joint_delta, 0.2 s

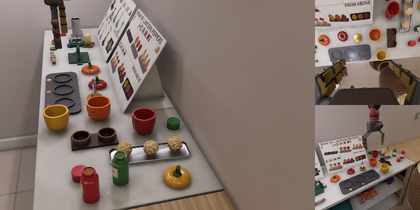R joints -37 2 20 108 0 50 38, 412 288 270, 0 0 -100, -2 -100 0, 132. Torso joints 297. Camera 478 -724 630, 22 83 -52, 97 -23 4

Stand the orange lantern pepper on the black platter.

R530529514487500472530466
